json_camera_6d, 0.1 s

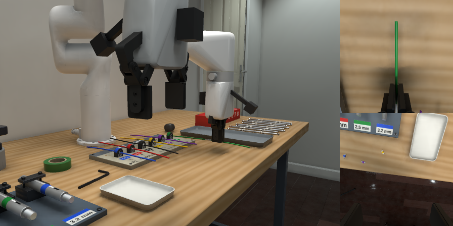R -14 -12 385, 0 99 15, 45 -13 88, 89. L 139 59 820, 0 99 15, -57 12 -81, 3. Camera 1033, 0 -99 -15
{"right": {"position": [-0.014, -0.012, 0.385], "rotation": [-0.891, -0.068, 0.448, 0.453, -0.132, 0.882], "gripper": 0.089}, "left": {"position": [0.139, 0.059, 0.820], "rotation": [0.822, 0.088, -0.563, -0.570, 0.119, -0.813], "gripper": 0.003}}

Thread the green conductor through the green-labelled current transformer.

{"right": {"position": [-0.014, -0.012, 0.385], "rotation": [-0.891, -0.068, 0.448, 0.453, -0.132, 0.881], "gripper": 0.089}, "left": {"position": [0.135, 0.059, 0.823], "rotation": [0.822, 0.087, -0.563, -0.570, 0.118, -0.813], "gripper": 0.006}}
